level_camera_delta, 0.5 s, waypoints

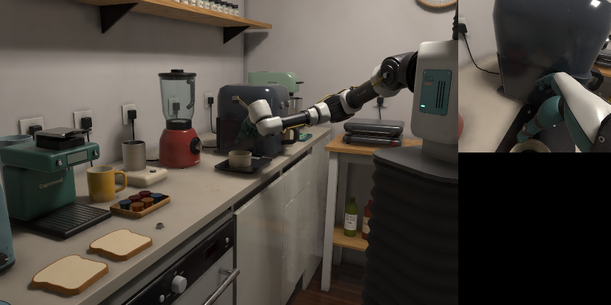R 51 297 1524, -44 81 39, 37 -24 90, 96, tips 15 -12 123, 21 106 124, 4 103 126, -12 104 122, -28 102 103. Camera 410, 0 23 97, 100 0 0

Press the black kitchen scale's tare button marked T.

R500502509501498499445t553605458i505534476m500548479r496534482l492516487
